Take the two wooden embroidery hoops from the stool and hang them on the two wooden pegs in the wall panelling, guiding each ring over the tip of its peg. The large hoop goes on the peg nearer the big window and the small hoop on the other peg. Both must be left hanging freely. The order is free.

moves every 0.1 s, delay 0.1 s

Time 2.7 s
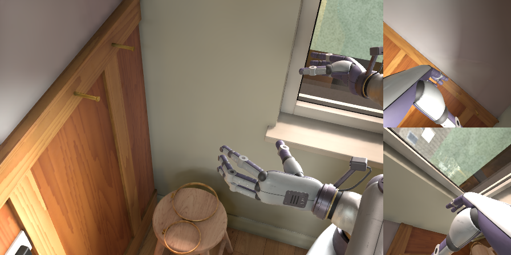C546 R578676477410521539544534583106t516488636i528615637m505616638r482616634 L533662393461516591592517536106t517512636i528385637m506384638r482384634

hold
Rm500498500
Rm500480500r501490502
Rm500458495r504459498
Rm500437476r506431479
Rm500443461r505433459
Rr503461465
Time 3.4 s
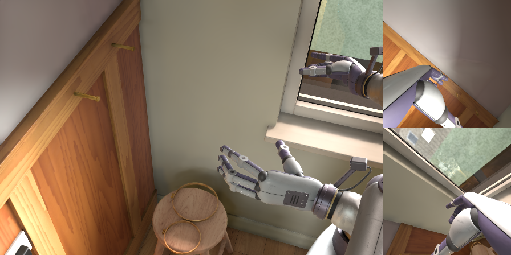C546 R578676477410521539544534583083t516488636i528615637m505559625r487558624 L533662393461516591592517536106t517512636i528385637m505384638r482384634

Rr501484475
Rm500497495r500495488
Ri500499500r500497492
R498504500501500499500t500506501i499494501
R495509501501499496500t500511501i499489501
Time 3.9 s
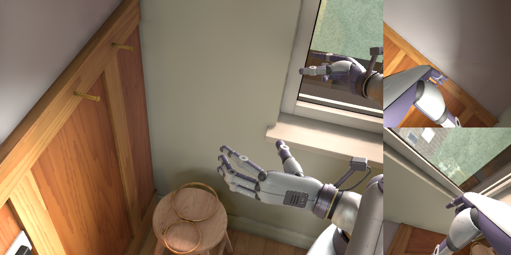C546 R578676477411521539544534583071t517488636i528614638m506537599r489531589 L533662393461516591592517536106t517512636i528385637m505384638r482384634

R490517502502497493500t500512501i499487501
R486526503503496490500t500512500i499489500
R483533504503496487500t500510498i499490497
R481538504504495485500t500510493i499490491
R480542505504494484500t500511484i499488481
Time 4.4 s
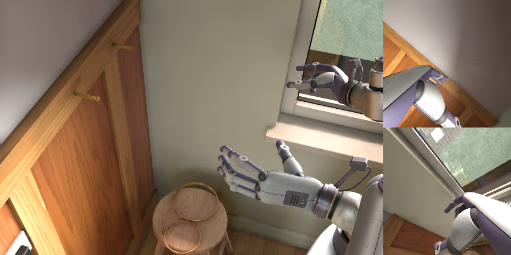C546 R571690478413535535544522587042t517507636i527595637m505537599r489531588 L533662393461516591592517536106t517512636i528385637m505384638r482384634

R480542506504494484500t500512482i499488479
R479541506504493484500t500511485i499489485
R479541506504493484500t500510491i499490493
R480542507504493485500t500510495i499491498
R480543507503492485500t500504498i500495500
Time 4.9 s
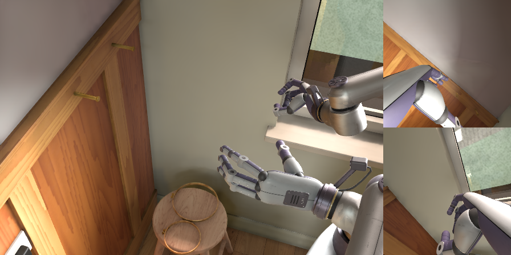C546 R560714481424558528536503593015t517525614i525576614m506537599r489531588 L533662393461516591592517536106t517512636i528385637m505384638r482384634

R480544507503492485500t500504499i500496500
R480544507504491486500t500501499i500498499m500499499
R480546508504490486500t500505498i499495497m500498495r500499496
R481546508504490486500t500499500i500499500m500499500r500500501
R481548507504490486500t500502499i500497499m500499499r500500499
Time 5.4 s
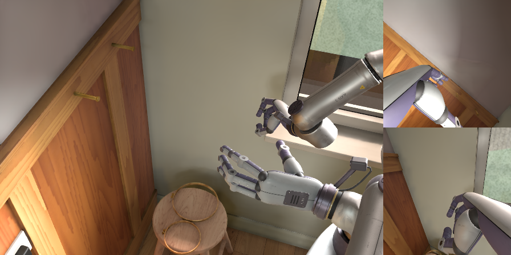C546 R550740485438576520518489598004t517532612i525569612m506536596r489530586 L533662393461516591592518536106t517512636i528385637m506384638r482384634

R482547506504490488500t500499501i500502502m500501503r500501502
R483547507503490489500
R484548507503489489500
R485549506504488489500
R486549506504488490500
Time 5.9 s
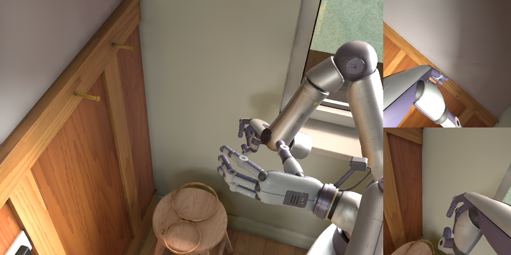C546 R541767489454588513494482598006t517531613i525571614m505536599r489531588 L533662393461516591592517536106t517512636i528385637m506384638r482384634

R487549506503488491500
R488549505503488491500
R489550505503488491500
R489551505503488492500
R490550505502487492500
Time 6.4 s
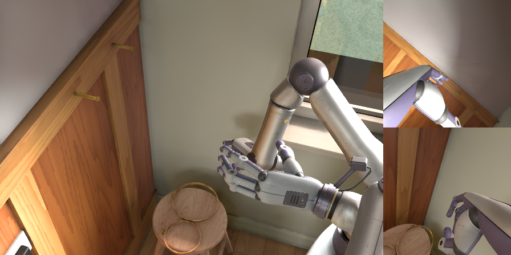C546 R535795492468594509468480592006t517531613i525571614m506536599r489531588 L533662393461516591592517536106t517512636i528385637m505384638r482384634

R490549504502487492500
R491551504502487493500
R491552504502487493500
R493550504502487493500
R493551503501486493500
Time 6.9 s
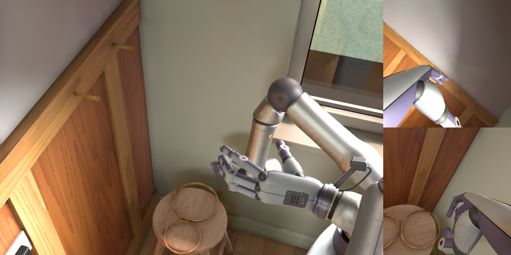C546 R531823494480598505443484581006t517531613i525571614m506536599r489531588 L533662393461516591592517536106t517512636i528385637m506384638r482384634

R493551503501486494500
R494550503502487494500
R495546502502488494500
R496538501501490495500
R498530501501492497500
